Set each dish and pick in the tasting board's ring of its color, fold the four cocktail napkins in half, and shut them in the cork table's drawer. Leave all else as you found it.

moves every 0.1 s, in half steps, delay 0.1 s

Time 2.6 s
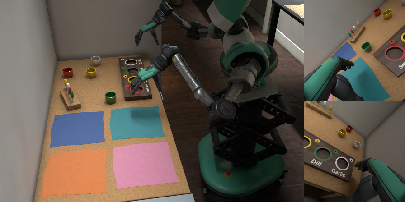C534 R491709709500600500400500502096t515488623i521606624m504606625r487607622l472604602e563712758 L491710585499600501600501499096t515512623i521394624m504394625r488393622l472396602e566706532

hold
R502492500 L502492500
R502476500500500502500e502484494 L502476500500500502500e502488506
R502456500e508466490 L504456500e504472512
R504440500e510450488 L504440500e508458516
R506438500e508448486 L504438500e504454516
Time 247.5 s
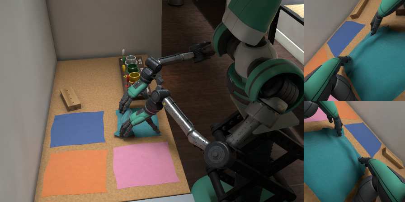C534 R480737590506600503409507459096t514471615i524627613m504632618r485628612l467615594e559700657 L484737544507600499599493486096t514528616i524372613m504368618r485373613l469394601e556710475

Ll499498499
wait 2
Ll500498498
L500502500l500498498
L498502500
R498504500 Ll499498499
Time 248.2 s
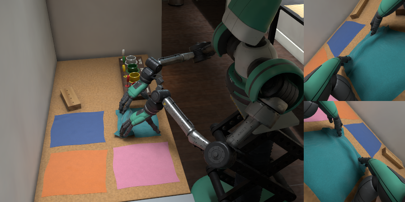C534 R480738590506600503409507459096t514471615i524627613m504632618r485628612l467615594e560700657 L484738544507600499599493486096t514528616i524372613m504368618r485373613l469393601e556710475

R494504499 L494502497
R490504499 L492504497
R486502498 L490502497l500498498
R486504498 L488502496l500498498
R484504498 L488504496
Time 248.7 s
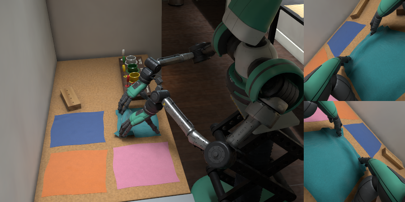C534 R479738589506600503409507459096t514471615i524627613m505631619r485628612l467615594e559701656 L484738544507600499599493486096t514528616i524372613m505370619r485373613l469391600e556710475

R486504498 L488504496l499498498
R484504498m499502499 L488504496
R484504500 L486504496
R484504500 L486504496l500498498
R484504500 L487504494
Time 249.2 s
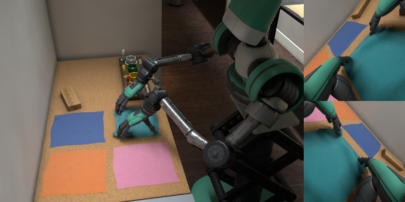C534 R475738589506600503409506459096t514471615i524627613m505630619r485628612l467615594e556701654 L481738543507600499599493486096t514528616i524372613m505370619r485373613l469393601e555709475

R484504498 L489504494
R484504498 L488504496l499498499
R486504498 L486504496
R484504500 L486502496
R484506498 L486504496l499498498
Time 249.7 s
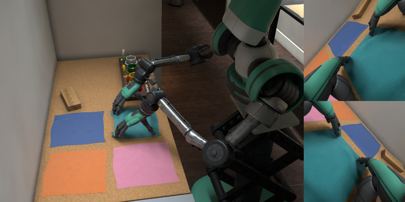C534 R472738588506600503409507459096t514471615i524627613m505630619r485628612l467615594e554702652 L479738542506600499599493486096t514528616i524372613m505370619r485373613l469393600e554708476

R484504498 L488504496l500498498
R488504498 L489504494
R488504500 L491504495l500498498
R490504501 L492504497
R492504501 L494504497
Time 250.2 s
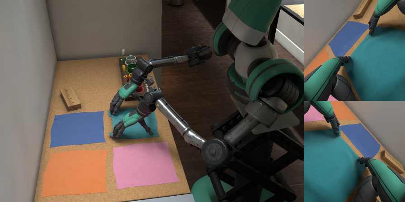C534 R469738588506600503409506459096t514471615i524627613m505630619r485628612l467615594e552702650 L477738542507600499599493486096t514528616i524372613m505370619r485373613l470393601e553708476

Ll499498499
hold
R498504500
Ll499498498
Ll500498498
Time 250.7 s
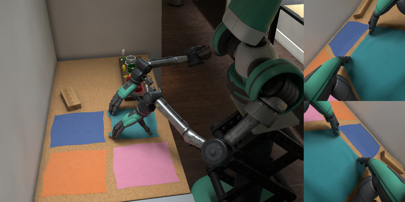C534 R468738588506600503409506459096t514471615i524627613m505630619r485628612l467615594e552702650 L476738541507600499599493486096t514528616i524372613m505370619r485373613l469392600e553708476

Rt501520509i498486508m499477506r502476509l504490507 Lt501481508i498514508m499524506r502523509l503506503
R498500502t501525509i497471512m499468506r502471509l505483511 L498500500t501476509i497530513m499532507r502529509l503509505
R500496502t501520508i497474511m499477506r502478507l504487509 L498496500t501480507i498526511m499523506r502522507l502506503
R504488503t501511503i499487505m500482504r501491502l502493505 L502492500t501489504i499513506m499517504r501510501l501502501
R506482503t501502501i500495502m500494503r500497500l501502499 L504486499t500498501i500505501m499506502r500502500l500502501
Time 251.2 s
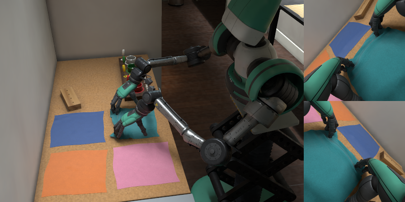C534 R468736588506600502409506459096t515493624i521601625m504611623r487601621l471601604e551702650 L475736541506600499599494486096t515507624i521399625m505389624r487399622l473403606e553707476

R508476499500504502500t500504500i500494500r500495500l501498501 L504480501500498498500t500496500i500506500r500505500
R513474494499504506500i500495500r500495500l500499501 L502476502500498502500t500498499i500505500r500504500
R517484492497504508500t500503500l500494503 L506480503501496506500t500498499i500503500r500504500
R517492492497504506500t500503500i500499500m500498500r500499500l500496502 L507486505501494510500t500499500i500502500m500502500
R513498494497504506500t500511501i500494501m500495500 L507494505501496510500t500491501i500506500m500505500
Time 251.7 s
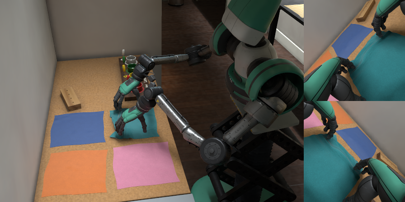C534 R471732587503600501408503461088t515498625i521595625m504606626r487595622l472597606e553702651 L477732542504600500599495488088t515503624i521405625m504394625r488405621l472405607e552707476

R509498495t500501500i500499500 L505496505501498508500t500498500i500501500
Rm500491500r500499500 Li500499500m500505500
Rt500501500i500499500m499500500 Li500497500m500505500
Rt500513500i500494500m500499500 Lm500505500
Rt500499500i500501500m500497500 Lm500505500
